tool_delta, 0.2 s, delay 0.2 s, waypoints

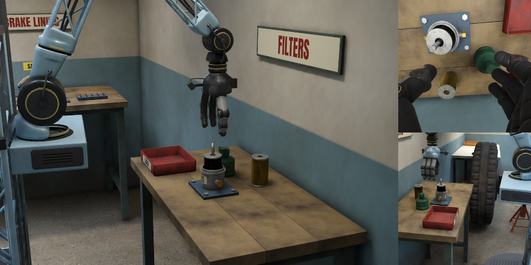R 60 411 1608, 1 100 1, -23 -1 97, 91, tips 0 -58 176, 30 55 178, 0 56 178, -30 56 178. Camera 616, 0 26 96, 100 0 0

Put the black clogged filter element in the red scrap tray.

R531444512500501500499t500500500i500500500m500500500r500500500
